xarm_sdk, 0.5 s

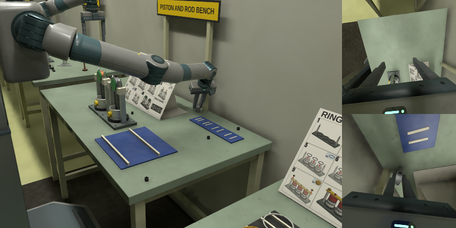R 836 -195 37, 19 46 -87, -93 37 0, 22. L 501 380 328, 0 0 -100, 100 3 0, 100. Base. Camera -128 -1360 604, 52 77 -38, 83 -56 1
right.set_servo_cartesian([836.0, -195.0, 36.7, 180.0, 29.8, -111.9])
right.set_gripper_position(145)
left.set_servo_cartesian([501.1, 379.8, 328.1, -179.9, 0.2, 91.6])
left.set_gripper_position(662)
base.move(0.0, 0.0, 0.0)

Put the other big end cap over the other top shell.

right.set_servo_cartesian([810.5, -232.8, 97.8, 180.2, 30.2, -111.9])
right.set_gripper_position(0)
left.set_servo_cartesian([500.6, 379.3, 328.5, -179.9, 0.1, 91.6])
base.move(0.1, -0.1, 0.0)
